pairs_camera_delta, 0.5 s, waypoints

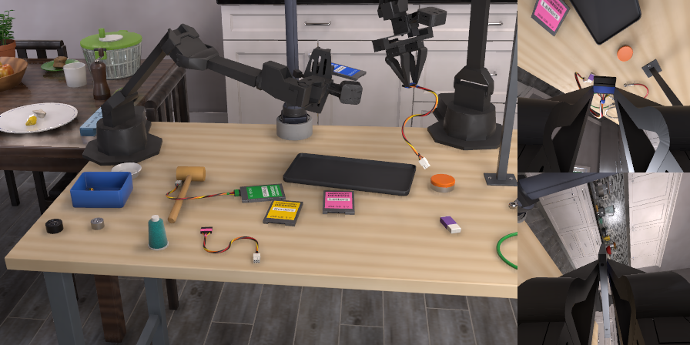R 170 -249 1645, 37 -39 84, 11 -88 -45, 6. L 329 -199 1456, 24 96 15, 80 -28 52, 23. Camera 1534, -4 -90 -44

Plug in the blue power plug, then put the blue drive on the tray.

R: position x=+0 y=+0 z=+0 grip=-5 | L: position x=-13 y=-50 z=+93 rotation rx=+2.1 ry=-20.2 rz=-4.4 grip=-4
